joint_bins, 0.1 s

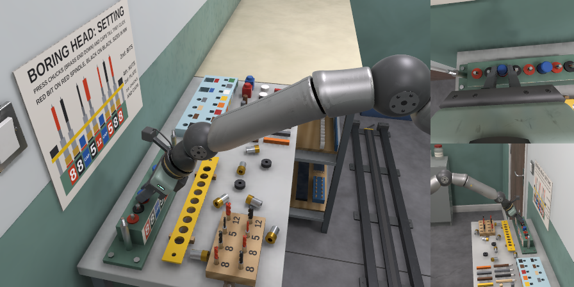R joints -9 54 -7 67 4 19 4, 840 60 907, 65 0 -76, 0 -100 0, 23. Torso joints 481. Base. Camera 525 651 1515, 19 -79 -59, -97 -22 -2

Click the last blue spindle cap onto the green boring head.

129 130 129 125 128 130 128 1 128 128 128 128
